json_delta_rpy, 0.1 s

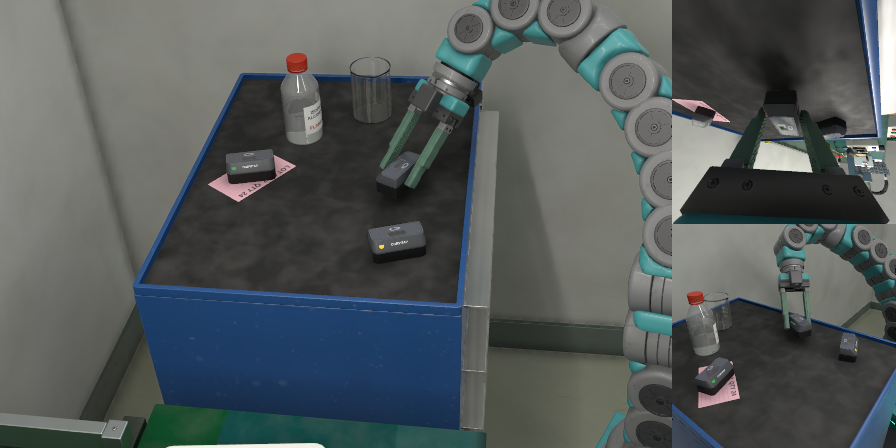R 509 -10 892, 23 60 -76, -95 29 -6, 47. Camera -107 965 1686, 48 -63 -61, -82 -56 -7

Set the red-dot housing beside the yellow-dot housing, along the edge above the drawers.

{"arm": {"position": {"x": -1.0, "y": -5.3, "z": -6.1}, "rotation": {"roll": 0.1, "pitch": -0.1, "yaw": -0.8}, "grip": 0.42}}
